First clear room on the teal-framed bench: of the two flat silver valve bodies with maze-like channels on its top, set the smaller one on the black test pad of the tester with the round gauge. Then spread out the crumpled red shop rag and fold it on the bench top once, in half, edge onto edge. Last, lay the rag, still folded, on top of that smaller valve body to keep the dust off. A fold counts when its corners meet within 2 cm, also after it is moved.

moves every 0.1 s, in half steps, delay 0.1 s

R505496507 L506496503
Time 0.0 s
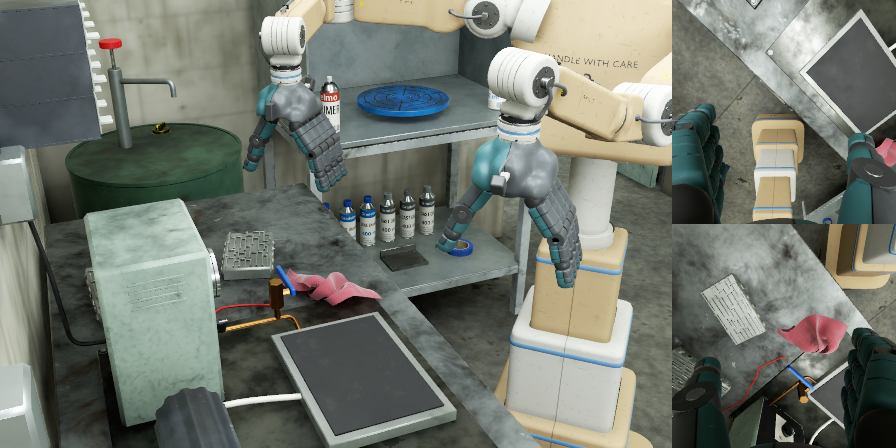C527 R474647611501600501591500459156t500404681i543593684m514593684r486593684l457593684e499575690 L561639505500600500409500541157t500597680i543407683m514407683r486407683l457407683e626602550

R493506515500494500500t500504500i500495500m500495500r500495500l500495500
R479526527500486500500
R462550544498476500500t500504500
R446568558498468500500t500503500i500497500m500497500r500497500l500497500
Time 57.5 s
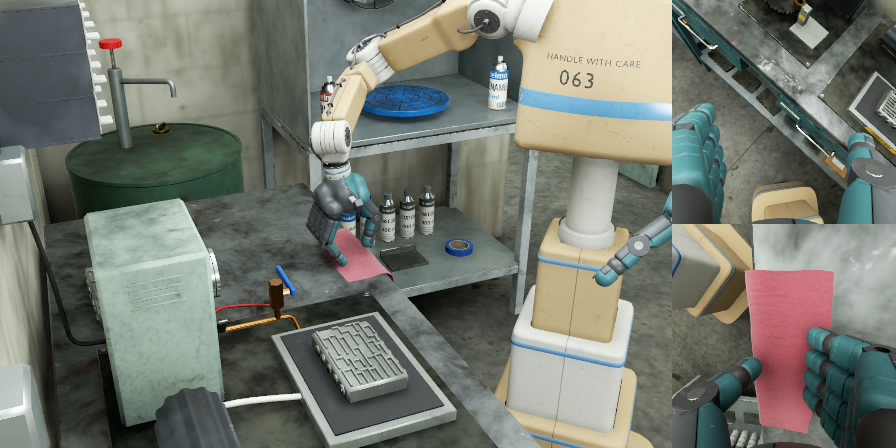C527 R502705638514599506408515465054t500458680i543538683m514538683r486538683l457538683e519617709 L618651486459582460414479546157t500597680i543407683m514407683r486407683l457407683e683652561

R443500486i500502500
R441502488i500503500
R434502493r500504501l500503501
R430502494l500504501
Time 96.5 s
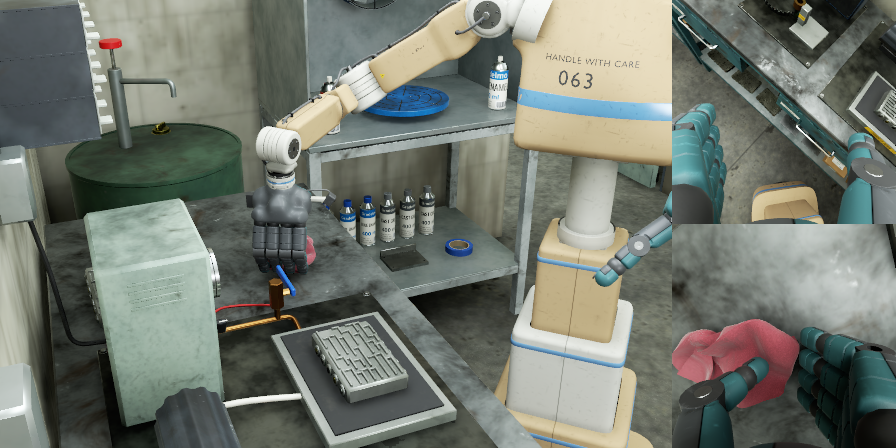C527 R468704621501600507488507401037t500467680i543530683m514530683r486530683l457530683e512626685 L618651486459582460414479546157t500597680i543407683m514407683r486407683l457407683e684652561

R504508503
R502506500
R502504500
hold
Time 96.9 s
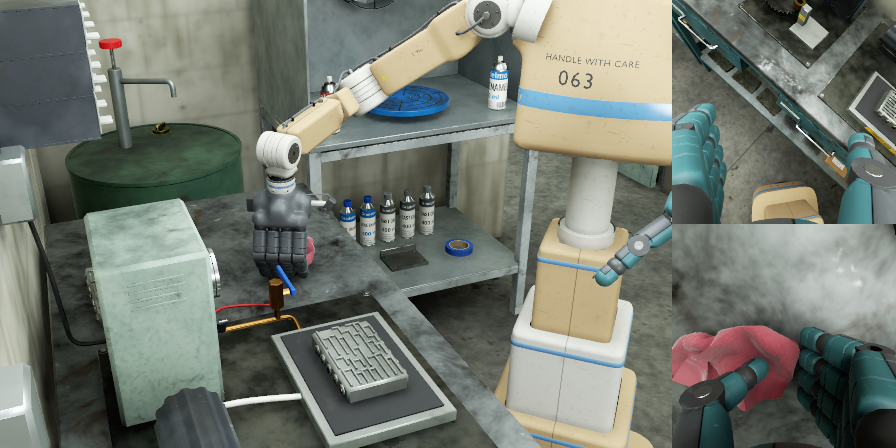C527 R468706621501600507488507401037t500467680i543530683m514530683r486530683l457530683e513628685 L618651486459582460414479546157t500597680i543407683m514407683r486407683l457407683e684652561

R504496503
hold
hold
hold
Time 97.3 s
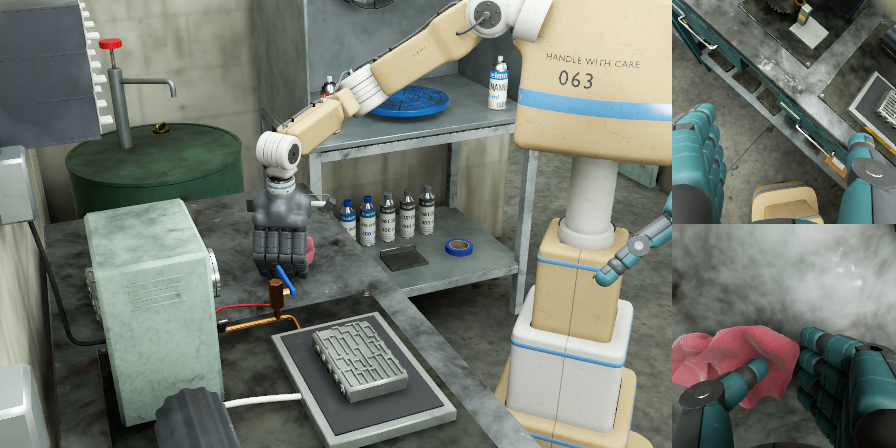C527 R468706621501600507488507401037t500467680i543530683m514530683r486530683l457530683e513628684 L618651486459582460414479546157t500597680i543407683m514407683r486407683l457407683e684652561

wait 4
R502500500t500502500i500498500m500498500r500498500l500498500
R504500503i500499500m500499500r500499500l500499500
Rt500509497i500497499m500497499r500497499l500497499
Rt500516495i500494498m500494498r500494498l500494498
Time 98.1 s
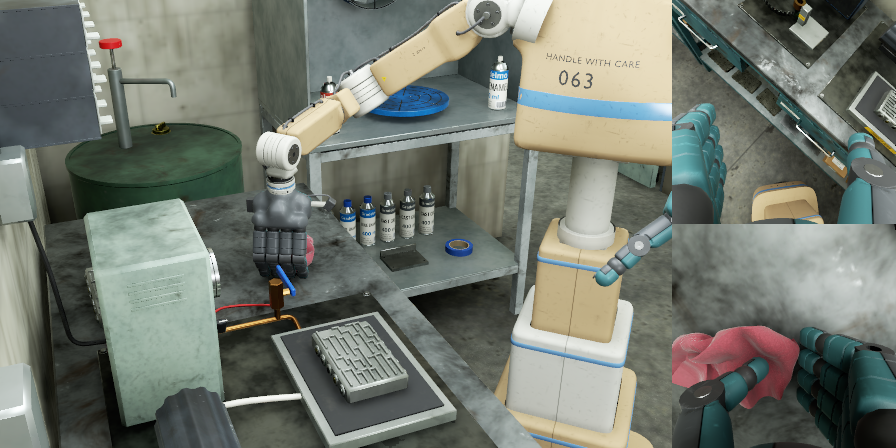C527 R468707621501600507488507401036t500467680i543529683m514529683r486529683l457529683e513628684 L619651486459582460414479546157t500597680i543407683m514407683r486407683l457407683e684652561

R502500502t500521493i500491498m500491498r500491498l500491498
Rt500523491i500489497m500489497r500489497l500489497
R504498503t500518493i500491498m500491498r500491498l500491498
R504498503t500510497i500494499m500494499r500494499l500494499
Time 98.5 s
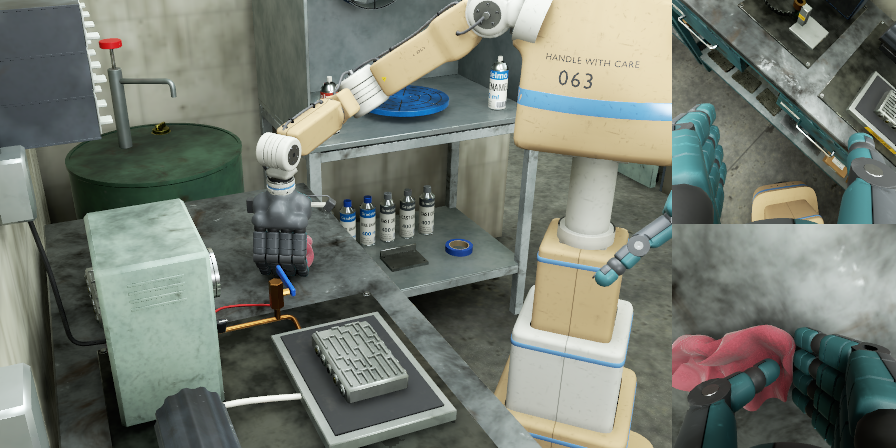C527 R468707621501600507487507401011t500484675i543521681m514521681r486521681l457521681e513628685 L618651486459582460414479546157t500597680i543407683m514407683r486407683l457407683e684652561

R504498503t500500502i500498501m500498501r500498501l500498501
R504498501t500494505i500500502m500500502r500500502l500500502
R504500501t500492506i500501502m500501502r500501502l500501502
R504502503t500492505
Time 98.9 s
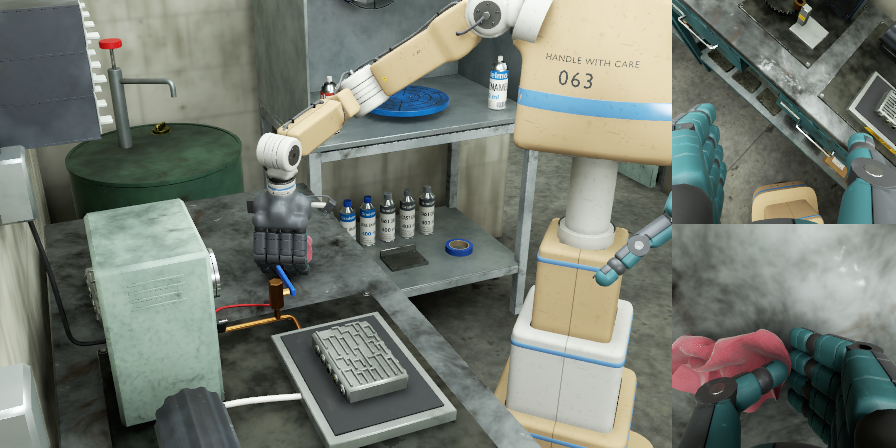C527 R468707621501600506488506401000t500490674i543516681m514516681r486516681l457516681e513628685 L619651486459582460414479546157t500597680i543407683m514407683r486407683l457407683e684652561

R504502503
Rt500494502i500503501m500503501r500503501l500503501
R503500505t500493502i500504501m500504501r500504501l500504501
Rt500492502i500506502m500506502r500506502l500506502
